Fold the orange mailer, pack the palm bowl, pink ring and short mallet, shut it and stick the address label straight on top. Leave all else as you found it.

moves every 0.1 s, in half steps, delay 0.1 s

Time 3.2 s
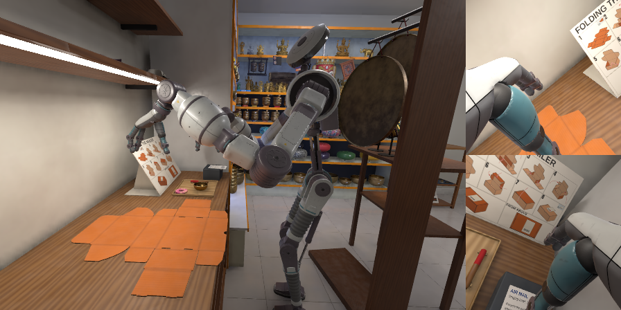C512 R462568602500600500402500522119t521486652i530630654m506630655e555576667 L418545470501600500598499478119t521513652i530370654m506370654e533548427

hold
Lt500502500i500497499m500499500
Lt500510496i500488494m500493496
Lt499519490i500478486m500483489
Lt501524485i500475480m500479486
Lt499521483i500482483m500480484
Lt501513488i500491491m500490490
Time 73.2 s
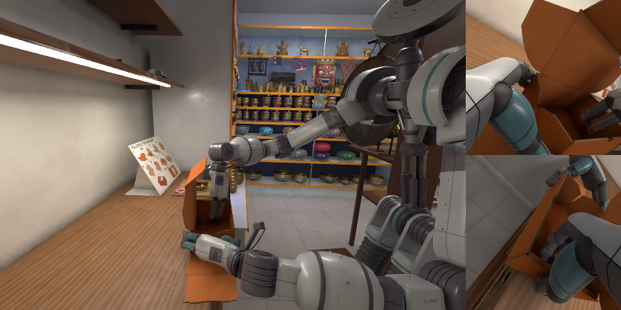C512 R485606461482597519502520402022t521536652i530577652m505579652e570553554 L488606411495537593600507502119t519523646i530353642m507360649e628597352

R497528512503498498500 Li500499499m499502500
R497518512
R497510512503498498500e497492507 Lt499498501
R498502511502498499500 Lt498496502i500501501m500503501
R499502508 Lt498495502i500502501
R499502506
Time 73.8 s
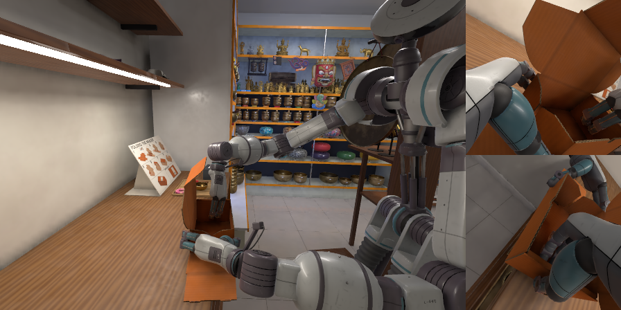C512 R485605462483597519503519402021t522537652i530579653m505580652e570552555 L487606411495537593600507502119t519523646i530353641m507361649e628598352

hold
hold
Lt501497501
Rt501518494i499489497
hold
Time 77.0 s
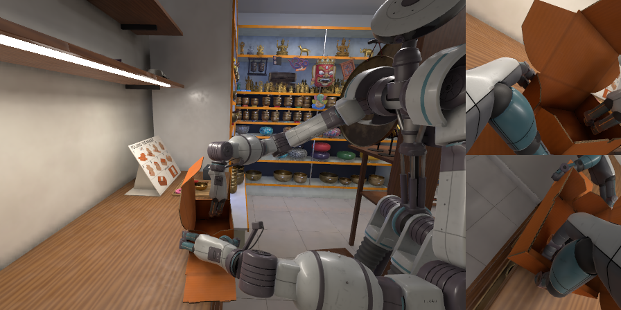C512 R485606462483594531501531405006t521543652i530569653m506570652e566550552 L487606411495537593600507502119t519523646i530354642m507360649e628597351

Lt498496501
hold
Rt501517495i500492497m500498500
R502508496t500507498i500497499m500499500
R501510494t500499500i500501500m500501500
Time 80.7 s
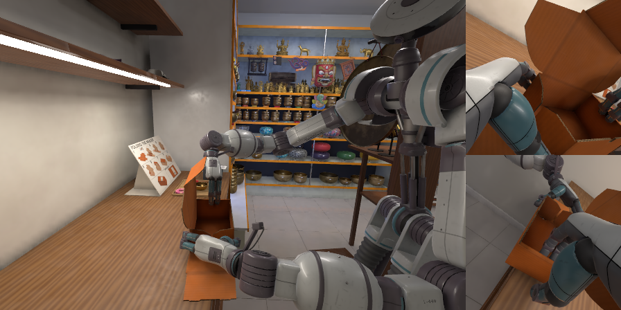C512 R483593471500600499507499400052t521523653i530595655m505596657e570549559 L487606411495537593600507502119t519523646i530355642m508359649e628597352

Rm500498498 Lt499502499i500498498m500499499
Rm500498498 Lt497502499i500496497m500497498
Lt498507497i500492494m499492494
Ri500501500 Lt501509496m499491493
Lt501507496i500496497
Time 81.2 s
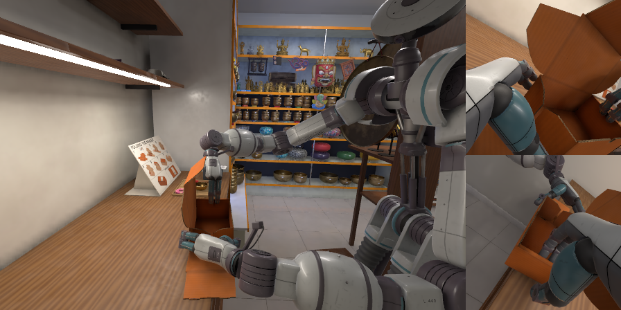C512 R483593471500600500507500400050t521523653i530593655m506593655e570549559 L487606411495537593600507502119t518528643i530348637m507354644e628597352

Lt503505497i500499500m499497497
Lt502503498i500501502
hold
Li500503502
L500500497i500503502
L502498472i500502502
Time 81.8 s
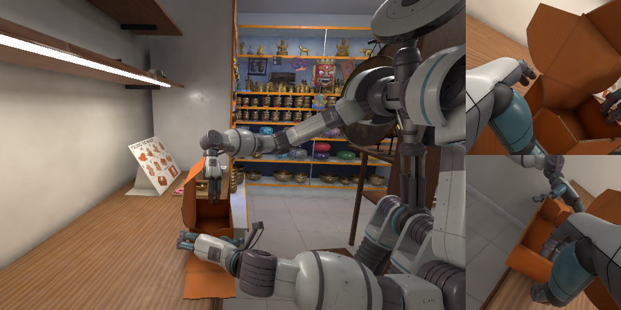C512 R483593471500600500507500400050t521523653i530593655m506593655e570549559 L487606411495537593600507502119t521536639i530348638m506349640e628597352

L504494440
L505492422
Ri500499500 L505492422
L502494449
hold
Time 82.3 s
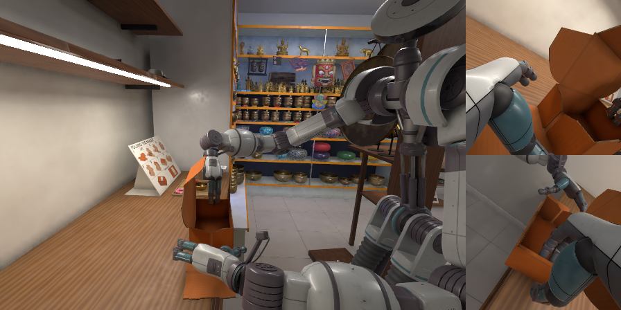C512 R483593471500600500507500400050t521523653i530593655m506593655e570549559 L488604395495537593600507502119t521536639i530349639m506349640e630594344

hold
hold
R523476501494512499500 L510502493494504509500i500502501m500501501
R545454497490528500500 L520504483490508517500t500496502i500505504m500505504
R546454479491542501500 L528504480489510523500t500492505i500508507m500508507
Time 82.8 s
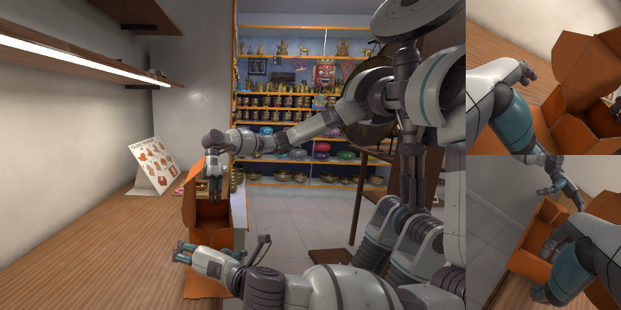C512 R487588471500600497497497400050t521523653i530593655m506593655e574550564 L489605393495540591599513499119t521534640i530351640m506350641e631594343

R535468453496550501500 L530504483489510523500t500489506i500510508m500510508
R521484430502556499500 L526506481488510521500i500512508m500511508
R511492420506558498500 L521504478488510521500t500495503i500512507m500511507
R503504419506554498500 L522506479488510521500t500496502i500511506m500511505
R496518426504546499500 L524506482489510523500t500495503i500511504m500511503
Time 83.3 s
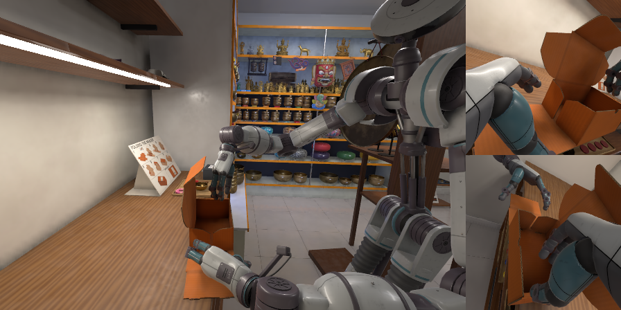C512 R493584455500600499451499413050t521523653i530593655m506593655e577554562 L496606388494549587594532488119t521522647i530367652m506367653e635595343

R484550440503528500500 L524504482489510523500t500493504i500511502m500511501
R470576455501512502500 L525504484488510521500t500492504i500510501m500511500
R466590473 L524504482488510521500t500491504i500508500m500511500
R468584484 L523504481488510521500t500490503i500509500m500511500
R475568493 L524504482491510521500t500490501i500510500m500511500
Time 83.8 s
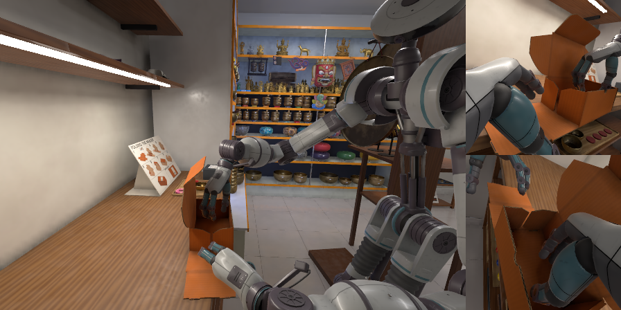C512 R486601444501600500440501420050t521523653i530593655m506593655e575562550 L502607383491557582584548476106t521511653i529384655m506385654e639595342

R483556497e502510489 L526504481488510521500t500491500i500510500m500510500
R487548499 L526504481488510521500t500492500i500510500m500510500
R486544501 L526504481488510521500t500492500i500511500m500511500
R490530500 L526506481491510521500t500490500i500511500m500511500
Rm500501500 L524504482489510523500t500489500i500505500m500505500
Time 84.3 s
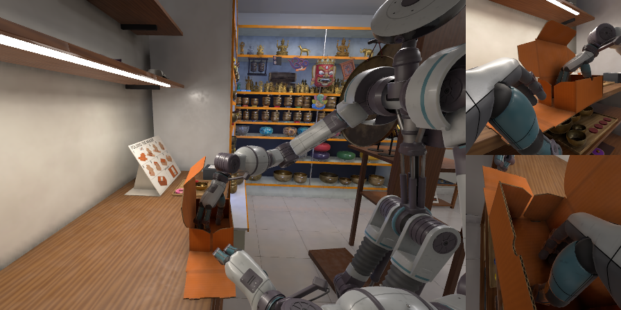C512 R482611443500600499440499420049t522522653i530590654m506592654e575564547 L509608378485562577571561464074t521496653i529401655m506402654e643595341

Ri499503500 L523508484488510521500t500489500i501505500m500504500
Rt500501500i499504500 L521506482488510521500t500489500i501504500m500503500
Rm500502500 L520506480488510521500t500489500
Ri499504501 L520504480488510521500t500497500i500503500
Ri500505501 L521504482488510521500t501491499i499507499m500504499
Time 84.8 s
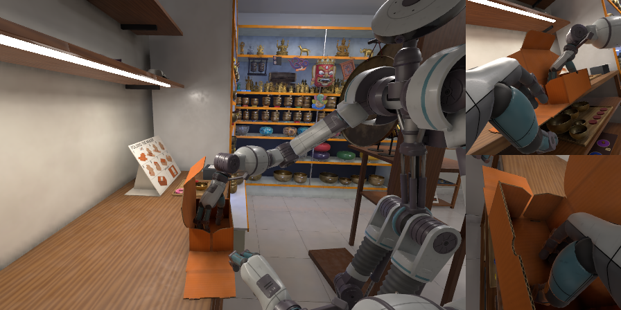C512 R483611443500600499440500420049t522522653i530591654m506593654e575564547 L516610373479567571554569452053t521480653i530407655m506407654e647594340

Rm500501501 L521504482488510521500t500499500i499500500m499500500
Rt500501500m500501501 L521504482490510520500t500499500i500499500
Ri500506501 L521504482490510520500t500500501i500496501m500498501
L521506482488510521500t500499500
Rt499502501 L520506483488510521500i500499500
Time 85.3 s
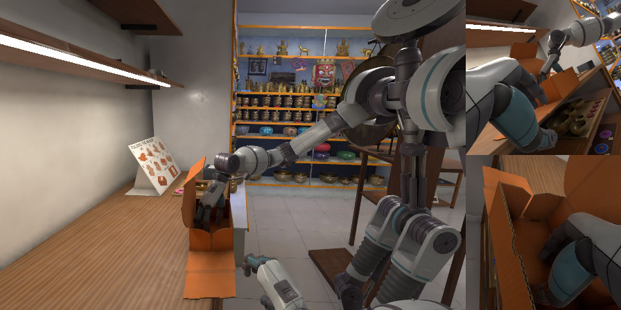C512 R483611443500600499441499420050t522523653i530591654m506593654e575564547 L522611368471569566536572441051t522478653i530407655m506407655e651594339

L512504489
Ri499507502 L502502496498504504500
Rt499501500i499506501
hold
hold
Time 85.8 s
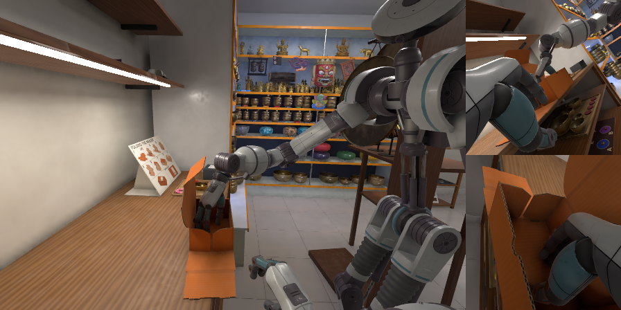C512 R483611443500600499441499420050t522523654i530592655m506594655e575564547 L524611367469569565529572437050t522477653i530407655m506406655e652593338

L497500500
Rm500499501 L496500498
Rm500499500 L493500497
Rt499501499
hold
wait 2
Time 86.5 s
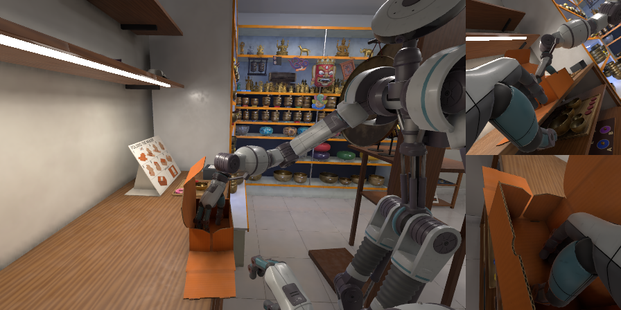C512 R482611443500600499441499420050t522522653i529593655m506593655e575564548 L524611366469569565529572437050t522477653i530407655m506406655e651593338

Ri500506501 L491546514504498502500
L484590529507498503500
Ri501506500 L483616537510500503500
L479608535511500505500
Rt498502500 L471598531510500503500
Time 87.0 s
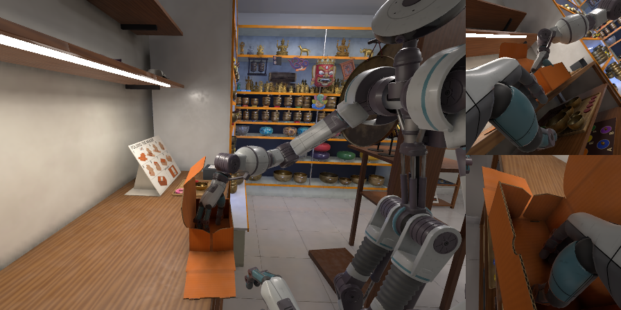C512 R482611444500600499440499420050t522523653i530594655m506593655e575564548 L521628372467565569528576442050t521477653i530407655m506406655e646598348

L457580529508500504500
Rt499501500i500503500 L435548520508500504500
Rt500504500i500498500m500498500 L422520512508498504500
Rt500505500i500497500 L433480509509498506500
Rt500506500i500497500 L461450511511500505500e475496503
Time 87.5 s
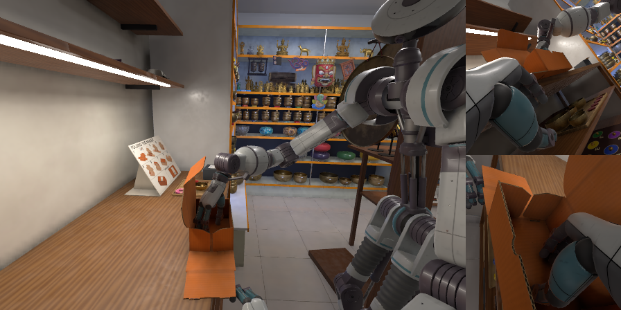C512 R482611443500600499440499420051t522522653i530594654m506592654e575564547 L507641378464556575524583450050t521477653i530407655m506407655e626598355

L483426507511500505500
Rt499506499 L492412506508500504500
Rt499505499 L489408508503500500500
Rt499504500i500498500m500501500 L482406513496502498500
Rt500502500i500499500 L477408519493504497500
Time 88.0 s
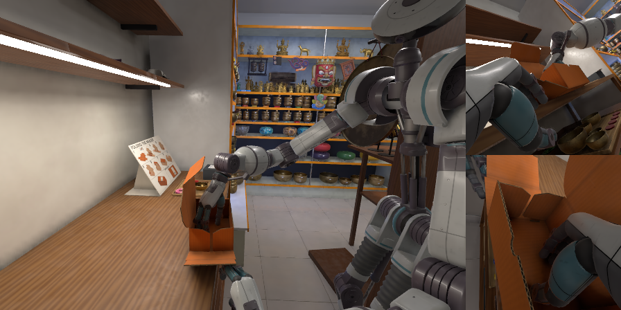C512 R482611443500600499440499420048t522524653i530593654m506591654e575564547 L503620381463551578522586454050t521477653i530407655m506407655e628598354

Rt500501500 L475414523492506496500
L481440521495504496500
L487466512
Rt499500500i499500500 L494490505500500500500
L494496502
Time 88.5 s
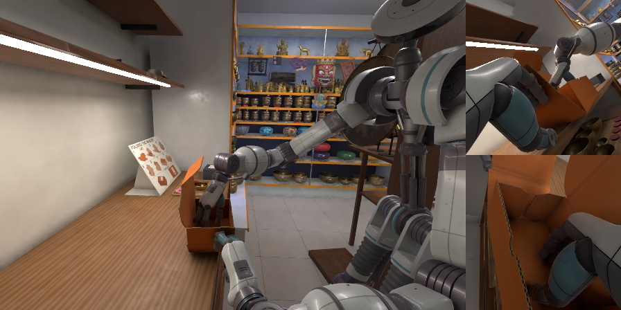C512 R482611443500600499440499420049t522524653i530593654m506592654e575564547 L498604385467556576523583449050t521477653i530407655m506407655e626597351

Rt500501500
Ri500499500
Rt500502500
Lm499499499
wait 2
L498504501
Lm500499501
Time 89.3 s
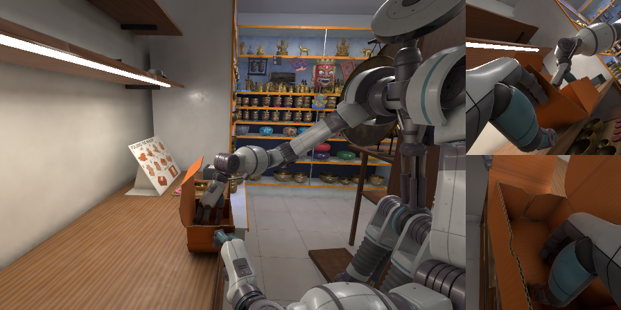C512 R482611443500600499440499420049t522524653i530593654m506592654e575564547 L498604385466555576522583449050t521477653i530407655m505407654e626597351

Lm501499501
hold
L489486513500502500500
L480458534499506498500e479494495
L471440556497508500500e467492499
L472444570497508500500e465492506
